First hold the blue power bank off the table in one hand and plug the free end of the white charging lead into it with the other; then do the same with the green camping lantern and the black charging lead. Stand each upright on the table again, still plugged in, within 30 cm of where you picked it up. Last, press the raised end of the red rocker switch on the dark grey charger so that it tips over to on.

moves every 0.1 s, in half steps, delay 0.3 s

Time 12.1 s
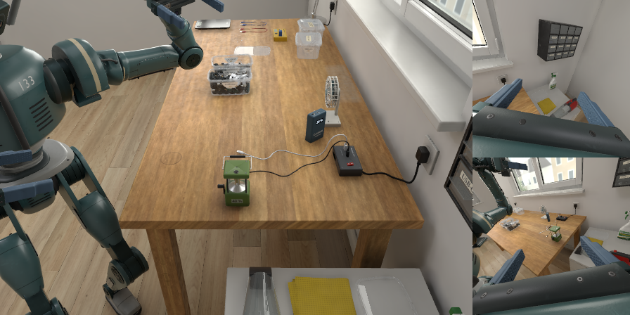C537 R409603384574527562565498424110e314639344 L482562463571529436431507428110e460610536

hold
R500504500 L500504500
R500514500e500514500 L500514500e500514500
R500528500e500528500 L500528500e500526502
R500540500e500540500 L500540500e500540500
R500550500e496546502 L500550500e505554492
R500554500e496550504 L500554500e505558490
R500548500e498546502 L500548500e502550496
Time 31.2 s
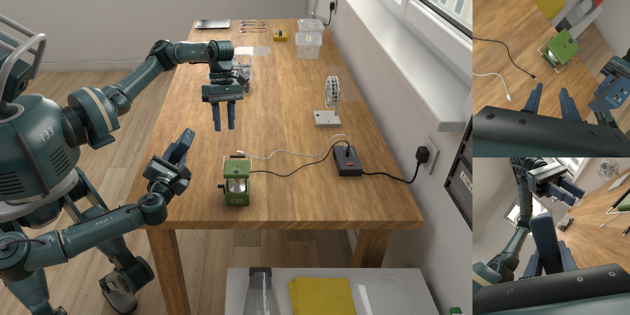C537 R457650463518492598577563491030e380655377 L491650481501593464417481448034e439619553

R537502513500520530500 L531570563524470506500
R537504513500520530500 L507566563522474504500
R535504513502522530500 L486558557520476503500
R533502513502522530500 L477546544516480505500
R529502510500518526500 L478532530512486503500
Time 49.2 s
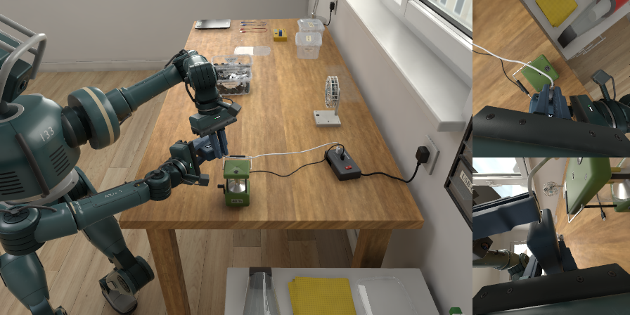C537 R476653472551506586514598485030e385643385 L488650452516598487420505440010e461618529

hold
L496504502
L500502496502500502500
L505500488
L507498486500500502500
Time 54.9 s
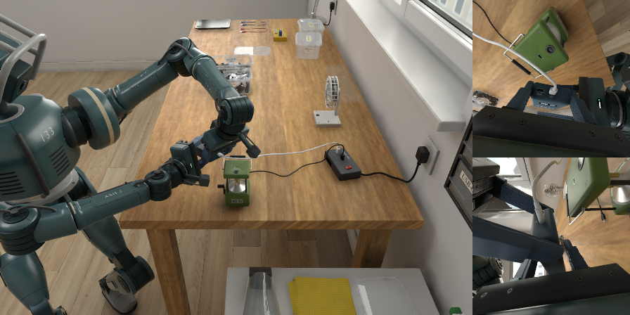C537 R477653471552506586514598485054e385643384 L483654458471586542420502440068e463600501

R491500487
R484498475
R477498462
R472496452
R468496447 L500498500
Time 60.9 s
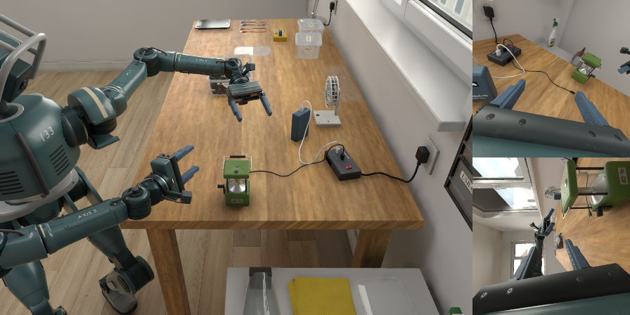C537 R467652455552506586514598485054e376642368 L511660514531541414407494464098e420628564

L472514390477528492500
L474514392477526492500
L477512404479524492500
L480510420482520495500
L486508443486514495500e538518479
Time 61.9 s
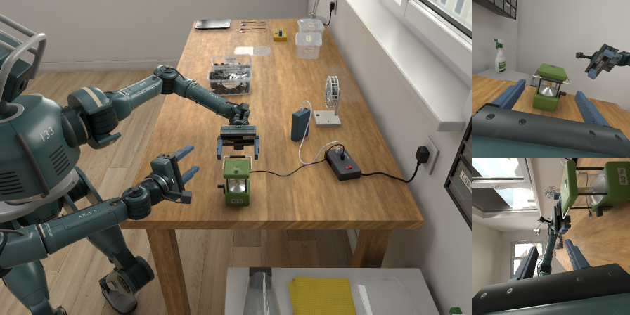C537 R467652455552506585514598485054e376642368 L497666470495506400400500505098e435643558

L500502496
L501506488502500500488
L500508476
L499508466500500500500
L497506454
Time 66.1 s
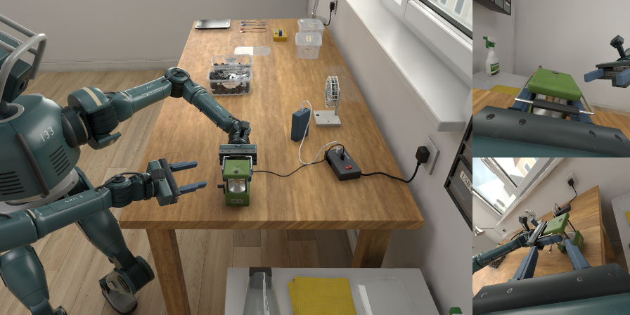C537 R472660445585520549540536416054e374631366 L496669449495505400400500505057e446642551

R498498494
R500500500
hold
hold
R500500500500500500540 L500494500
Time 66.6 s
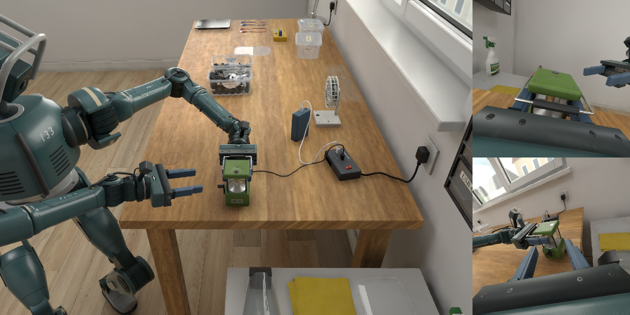C537 R471660439591519536535511407054e374628366 L496669449495505400400500505057e446642551

R500500500500500500540 L500486500
R500500500500500500540 L498472500500498500500
R500500500500500500533 L496464498500496502500
L490462495502490504500
L487464491502484506500
L481472487503478508500
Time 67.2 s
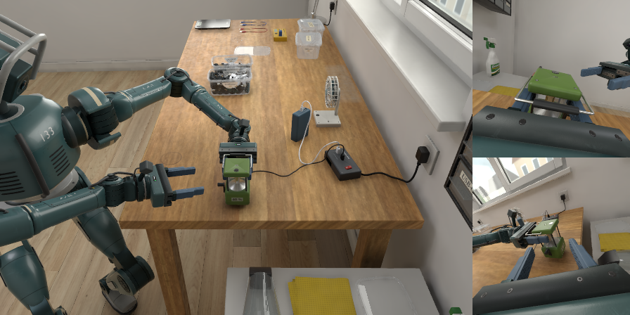C537 R471660439591519537535511407072e374627366 L496667449495506400400500505057e445642552

L477480482505474510500
L473486482507470513500
L473488484505470512500
L477490486505472510500
L481492489503478508500
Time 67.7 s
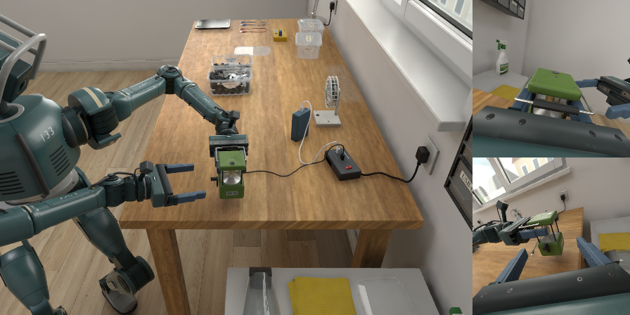C537 R471660439591519537535511407096e374628366 L493659446511509401401494488057e438641557

L485494491504484506500
L490496495502490504500
L496498498502494502500
hold
hold
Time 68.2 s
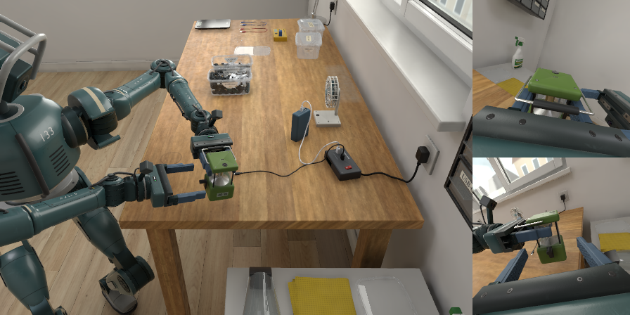C537 R471660439591519537535511407096e374628366 L487657442532515406407487466057e434637559

hold
R504500504
R510500507500500502500
R517502511
R525504514502500502490
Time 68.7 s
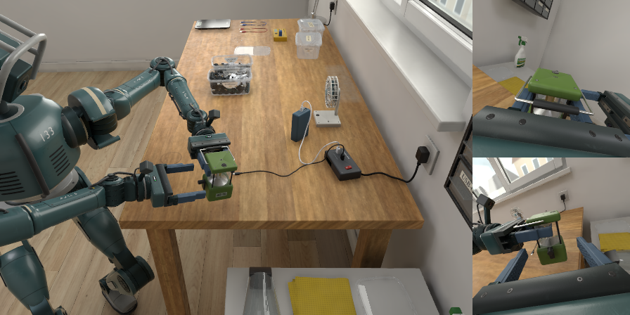C537 R471660439591519536535511407096e374628366 L487657442534516407408486463057e434635559

R533508519
R541508521
R541508519
R537508517500500502500
R529506510
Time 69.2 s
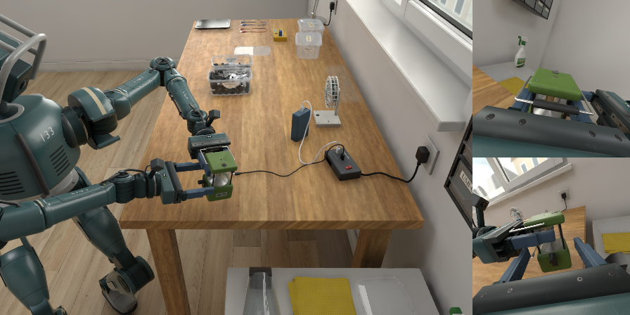C537 R478661443591520537535512407086e377628371 L487657442534516407408486463057e434635559

R523506510
R514504505
R508502503
hold
hold
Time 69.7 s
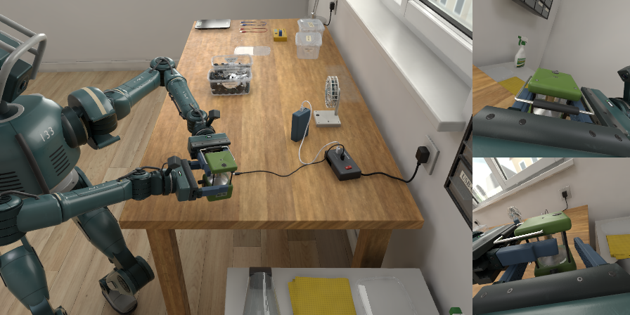C537 R486663447590521537535512407086e382630379 L487657442534516407408486463057e434635559

hold
R500500500500500500460
R500500500500500500460
R500500500500500500460
R500500502500500500460
R500500502500500500460
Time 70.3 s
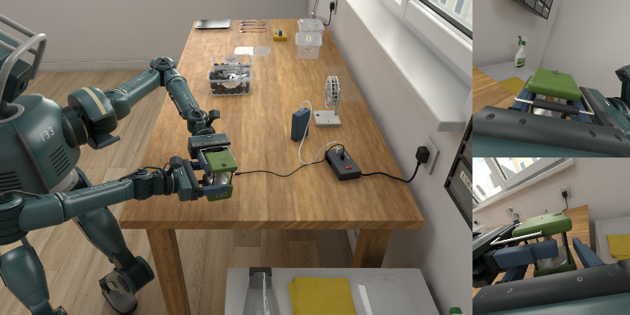C537 R487663447591521537535512407077e383631380 L487657442534516407408486463057e434635559

R500500502500500500490
R498500500500500500490
R500500500500500500490
hold
hold
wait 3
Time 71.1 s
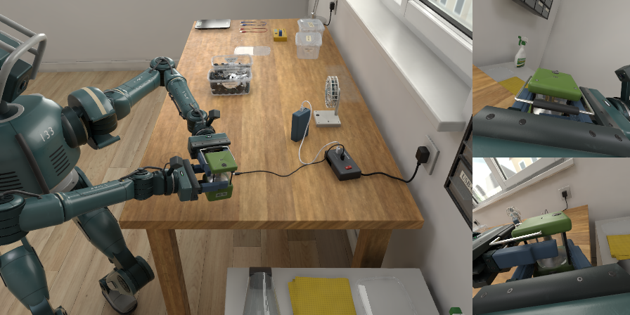C537 R487663447591521537535512407057e383631380 L487657442534516407408486463057e434635559

L498498500500500500529
hold
hold
R500496500
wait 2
L500500504
L497498512
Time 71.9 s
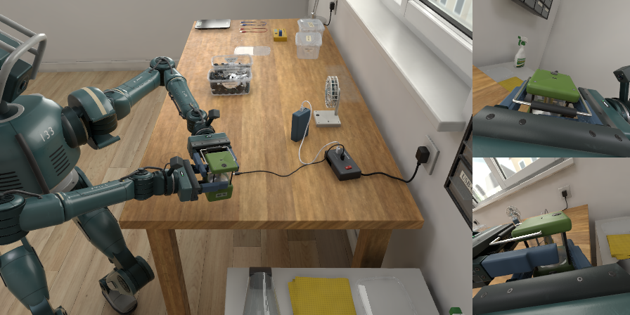C537 R487664447591521537535512407057e383631380 L487656442534516407408486464086e434635559

L492496523
L485494537
L482492549
L478490558
L477488562
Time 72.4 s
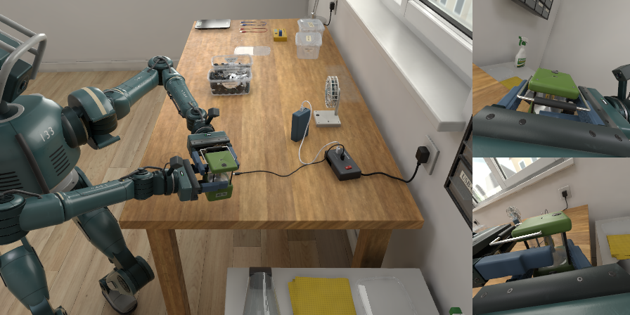C537 R487663447591521537535512407057e383631380 L486656445534516407408486463086e431635560

L479490565502498502500
L484492559504496506460
L490496551507492511460
R500498500500496502500 L497500546511488517460
R502500498502492504500 L503504540514482521461
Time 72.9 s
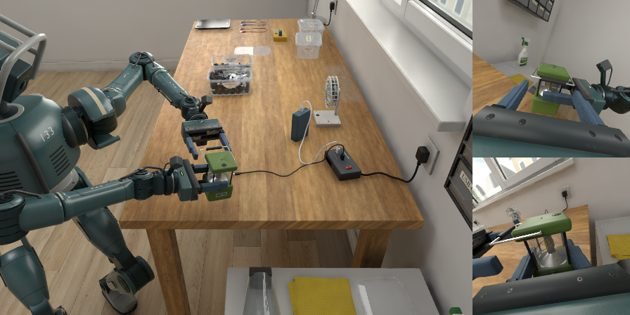C537 R487663447591521537535512407057e383631380 L480654460535517408408486463086e413632567

R502500498503488508500 L507506537518480523500
R504500498505486512500 L510508533520480526500
R504498496505482514500 L509508535518478525500
R504500496507480517500 L509508535518478525500e485418461
R504500496505480516500 L508506533516480523500e486452475
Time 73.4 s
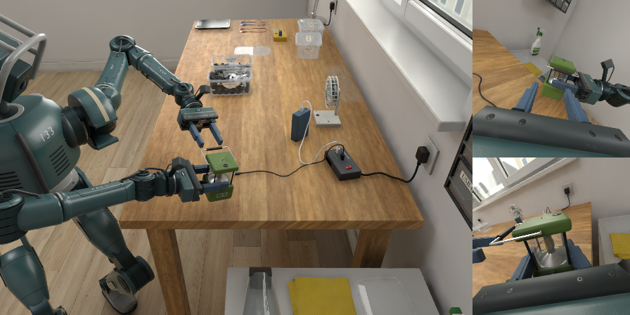C537 R487664447588524542539515409057e383630380 L480654472542533415417476450046e401615565

R502500498503484512500 L506506529514484521500e490490495
R502498498503488508500 L506504529513484519500e494508506
R500500498503490508500 L506506529514482521500e498504502
R500498498504492506500 L506506531518480525500e502494496
R500498498 L508512529520478528500e513474483
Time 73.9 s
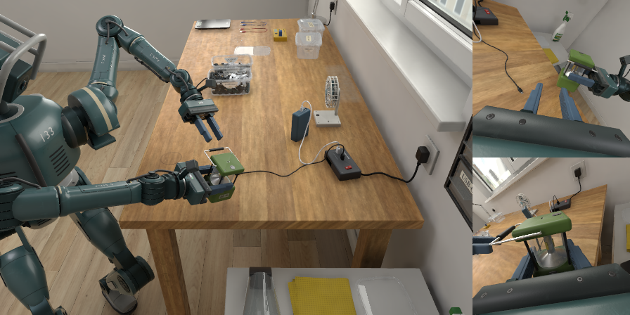C537 R488664446576533556551525417057e383624382 L482656480546554430434469432034e397599558

L512516523518478525500e524456470
L515524511518478525500e541450463
R500498500500500500500 L518528501518478527500e555458464
L519532491518478527500e569470465
L521534490518478525500e575482468
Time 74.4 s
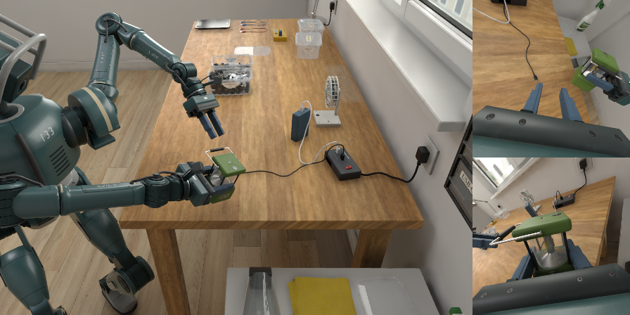C537 R489664446571535561554529421057e383624384 L484658487543574448454469417034e399595555

L521534488518478525500e578496472
L521534488518478525500e580510474
L521532488518478525500e580518476
L521532490518478525500e579514466
L521532490518478525500
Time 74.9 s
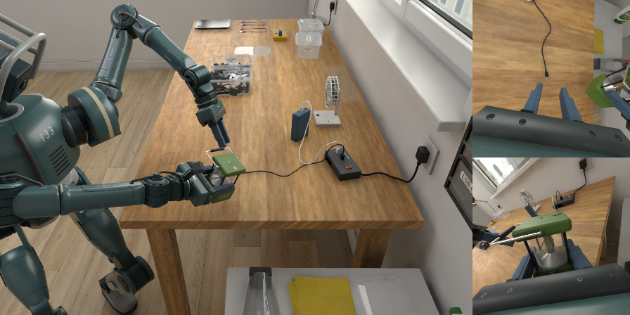C537 R489664446571535561554529421057e384624384 L489666486531590470479475405034e417588547

L521532488518480525500
L517528487518482525500
L515526489514484521500
L513518491511486515500
L508512495507490511500
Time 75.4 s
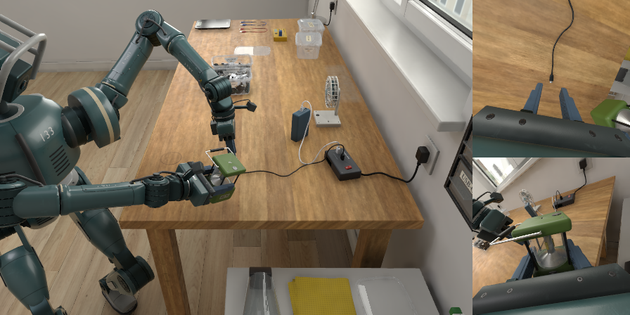C537 R489664446571535561554529421057e383624384 L495675483513599490502490401034e438591537

L504506496
hold
L500500500500500500500
hold
L500500500500500500492
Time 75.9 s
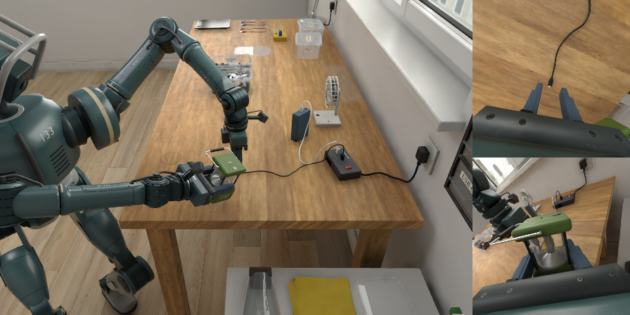C537 R489664446571535561554529421057e384624384 L497680482500600500514500401034e447594529

L500504500
L500512500
L502526502
L504536502
L504538502500498500500
L502534502
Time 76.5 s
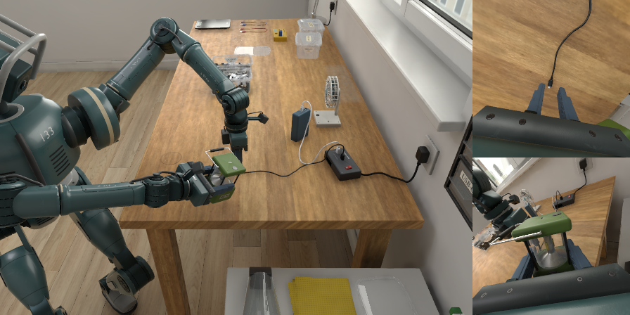C537 R489664446571535561554529421057e384624384 L498681482500600500514500401026e448594529

L500526500
L500520500
L500512500
hold
L500506500
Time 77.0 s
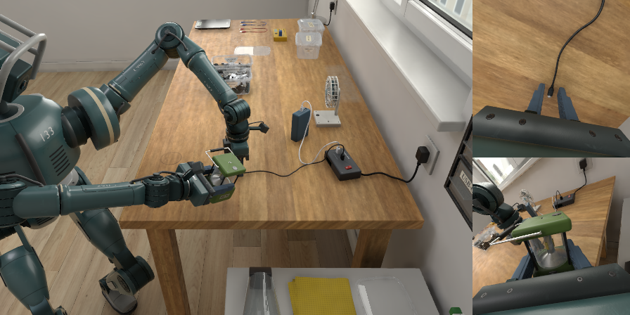C537 R489664446571535561554529421057e384624384 L498690482500600500514500401026e451598528

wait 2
L500502500
L500500500498500500474
hold
L500500498
hold
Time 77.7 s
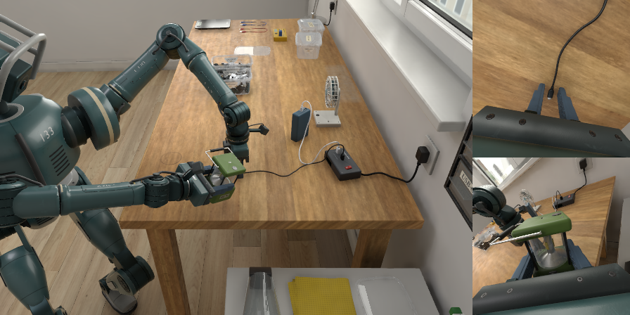C537 R489664446571535561554529421057e384624384 L498691482500600500514500401026e452598528

hold
hold
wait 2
L500492500
L502484500
L510474497498502496500
